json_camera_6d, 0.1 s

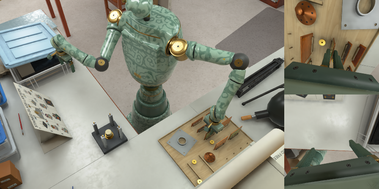R -502 -188 1599, 2 64 77, -77 -48 42, 110. L 418 229 1454, 2 63 77, -56 -63 54, 11. Base. Camera 2142, -2 -64 -77
{"right": {"position": [-0.502, -0.188, 1.599], "rotation": [-0.642, 0.602, -0.475, -0.766, -0.484, 0.423], "gripper": 0.110}, "left": {"position": [0.418, 0.229, 1.454], "rotation": [-0.829, 0.445, -0.338, -0.558, -0.634, 0.536], "gripper": 0.011}, "base": [0.000, 0.000, 0.000]}

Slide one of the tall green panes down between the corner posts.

{"right": {"position": [-0.503, -0.188, 1.599], "rotation": [-0.642, 0.602, -0.475, -0.766, -0.483, 0.423], "gripper": 0.110}, "left": {"position": [0.418, 0.229, 1.454], "rotation": [-0.829, 0.445, -0.338, -0.558, -0.633, 0.536], "gripper": 0.000}, "base": [0.000, 0.000, 0.000]}
